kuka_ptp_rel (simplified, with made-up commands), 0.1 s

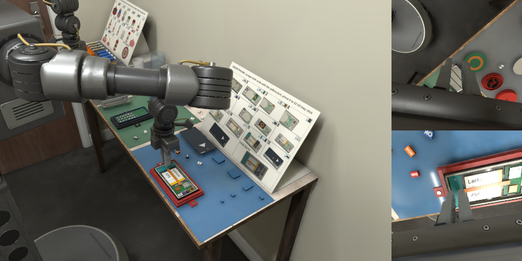R joints 84 45 -116 124 -67 -20 -4, 378 -292 48, 0 0 -100, -16 -99 0, 8. L joints 101 52 -115 129 -73 -5 100, 401 329 151, 0 0 -100, 91 42 0, 18. Torso joints 787. Base. Camera -125 -968 797, 55 58 -60, 73 -69 0

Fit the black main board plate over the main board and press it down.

R: PTP_REL {A1 0.96, A2 -2.85, A3 -0.29, A4 -1.83, A5 0.48, A6 1.47, A7 -6.01}
R: GRIP(16.2)
L: PTP_REL {A1 0.05, A2 -0.16, A3 0.04, A4 -0.17, A5 -0.05, A6 0.18, A7 0.01}
